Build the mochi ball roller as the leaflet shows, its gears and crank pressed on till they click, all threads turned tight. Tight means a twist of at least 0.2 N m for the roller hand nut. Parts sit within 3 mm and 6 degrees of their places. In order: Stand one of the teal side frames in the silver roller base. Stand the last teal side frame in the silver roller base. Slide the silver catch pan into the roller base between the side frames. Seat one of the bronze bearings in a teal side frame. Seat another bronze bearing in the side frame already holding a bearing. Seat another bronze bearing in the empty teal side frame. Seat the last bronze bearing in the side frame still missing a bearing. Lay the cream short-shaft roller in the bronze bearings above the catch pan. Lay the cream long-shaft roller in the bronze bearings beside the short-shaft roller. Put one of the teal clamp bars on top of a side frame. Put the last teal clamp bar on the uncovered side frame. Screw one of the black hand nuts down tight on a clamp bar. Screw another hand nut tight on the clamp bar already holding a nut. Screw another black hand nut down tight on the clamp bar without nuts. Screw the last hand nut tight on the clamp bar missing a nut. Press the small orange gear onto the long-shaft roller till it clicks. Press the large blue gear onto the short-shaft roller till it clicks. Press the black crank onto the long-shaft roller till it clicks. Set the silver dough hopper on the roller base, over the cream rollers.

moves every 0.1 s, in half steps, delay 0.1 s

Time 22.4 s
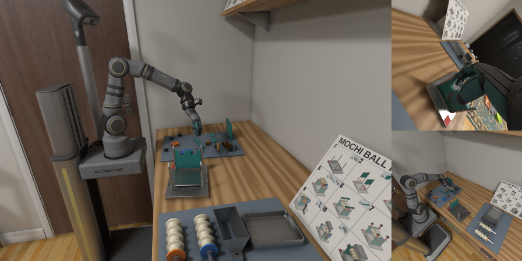C521 R499597504501600492541492409030t513518605i520560606m506561605e415522517

R572488620500452500500
R572492620500452500500
R571496619501450497500
R571502619501450497500
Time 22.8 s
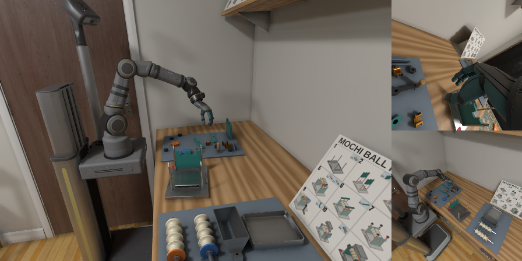C521 R513595526503600491566491425030t513518605i520560606m506561605e422526524

R571506616501448497500
R569510612502448499500
R568514611503448498500
R568518606505448497500
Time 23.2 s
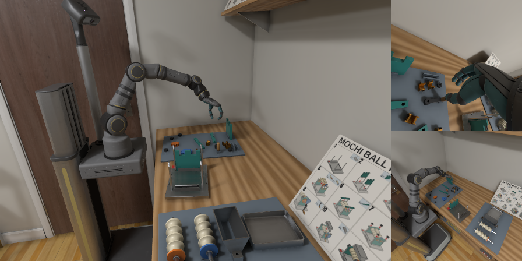C521 R525596547506600493586491450030t513518605i520560606m506561605e431533530

R568524602504446495500
R566530594504446495500
R561536585502446496500
R554538573503448498500
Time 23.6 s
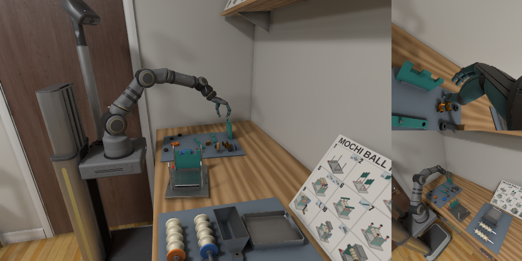C521 R537601566509600497598491481030t513518605i520560606m506561605e440542534

R541538550503458498500
R528532528503470498500
R514520513503482498500
hold
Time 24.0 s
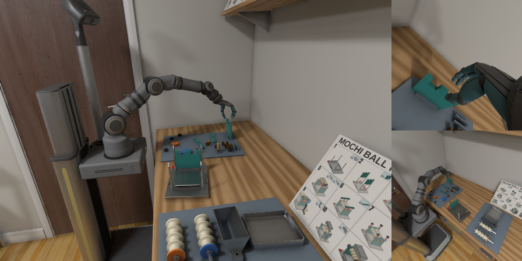C521 R544607576510600500599490506030t513518605i520560606m506561605e447549533

R502500499
hold
hold
R501516497
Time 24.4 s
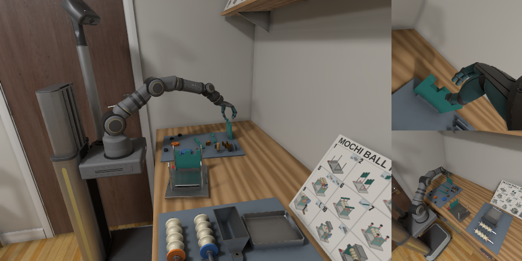C521 R545608576510599501599490508030t513518605i520560606m506561605e447549533

R501532497
R499544498
R499544498
R499534498
